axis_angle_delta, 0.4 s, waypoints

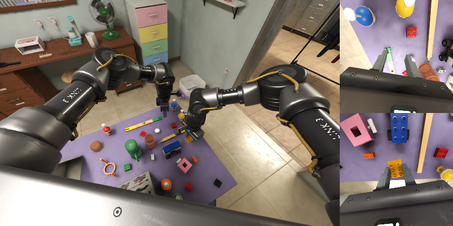R 462 -43 97, 1 0 -100, 68 74 1, 31. L 608 123 108, 0 0 -100, -98 -22 0, 46. Base. Camera 124 12 750, 60 10 -80, 16 -99 0

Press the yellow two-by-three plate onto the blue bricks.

right position: -4.8 7.5 2.9; rotation: 0.00 0.06 -1.00 9.1; gripper: 0.0
left position: 0.0 0.0 0.0
base: 0.0 0.0 0.0
